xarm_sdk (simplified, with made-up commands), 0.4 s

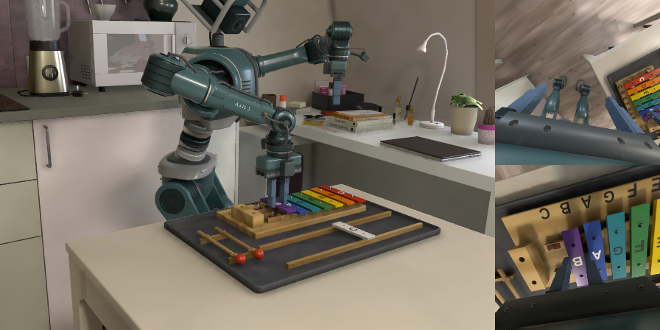R 274 -440 904, 0 0 -100, 73 68 0, 26. L 417 2 1113, 0 0 -100, 0 -100 0, 110. Base. Camera 369 -1697 1334, -13 96 -26, 99 14 2
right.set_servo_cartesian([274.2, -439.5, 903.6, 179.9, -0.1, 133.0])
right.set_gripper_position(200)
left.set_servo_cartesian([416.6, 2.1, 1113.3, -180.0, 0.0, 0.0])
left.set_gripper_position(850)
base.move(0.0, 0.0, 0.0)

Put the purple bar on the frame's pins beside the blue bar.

right.set_servo_cartesian([274.7, -439.3, 899.3, 179.8, -0.1, 133.0])
right.set_gripper_position(139)
left.set_servo_cartesian([416.5, 2.1, 1113.3, -180.0, 0.0, 0.0])
base.move(-0.1, 0.1, 0.0)
